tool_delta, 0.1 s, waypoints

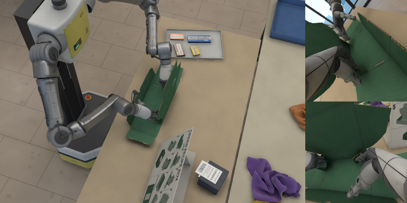R -10 1635 1047, 13 66 74, 82 35 -45, 104, tips 9 -10 133, 25 110 136, 6 112 135, -11 113 131. L 99 1677 1216, 28 96 -6, 21 0 98, 0, tips 17 -35 120, 21 -50 119, 7 -49 66, -11 -47 60. Base. Camera 1713, 1 83 55, 100 -1 0

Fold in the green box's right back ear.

R514515508497508507499t500501501i502505498m500500500r501501500 L505502515500502499500t502474491i504518487m500502503r500501500 B500500499
